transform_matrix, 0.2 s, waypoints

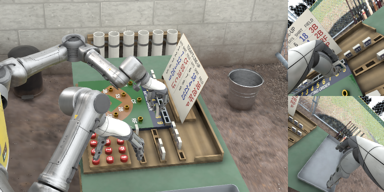R 494 -302 1189, 0 0 -100, 100 0 0, 104, tips 9 -10 133, 25 112 135, 7 113 135, -11 113 131. L 733 186 973, 3 2 -100, -100 0 -3, 7, tips 16 -38 134, 25 -61 136, 7 -61 134, -11 -45 63. Base. Camera 363 -1216 2039, 18 80 -57, 98 -18 5
right matrix: 0.000 1.000 -0.003 0.494 1.000 0.000 0.002 -0.302 0.002 -0.003 -1.000 1.189; gripper: 0.104; thumb: 0.009 -0.010 0.133; index: 0.025 0.112 0.135; middle: 0.007 0.113 0.135; ring: -0.011 0.113 0.131
left matrix: 0.002 -1.000 0.030 0.733 -1.000 -0.002 0.017 0.186 -0.017 -0.030 -0.999 0.973; gripper: 0.007; thumb: 0.016 -0.038 0.134; index: 0.025 -0.061 0.136; middle: 0.007 -0.061 0.134; ring: -0.011 -0.045 0.063
base: 0.000 0.000 0.000

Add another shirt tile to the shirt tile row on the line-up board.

right matrix: 0.000 1.000 -0.001 0.494 1.000 0.000 0.000 -0.301 0.000 -0.001 -1.000 1.190
left matrix: 0.003 -0.998 0.060 0.746 -1.000 -0.001 0.025 0.234 -0.025 -0.060 -0.998 0.973; gripper: 0.000; thumb: 0.018 -0.058 0.126; index: 0.023 -0.049 0.131; middle: 0.007 -0.053 0.130; ring: -0.011 -0.046 0.060
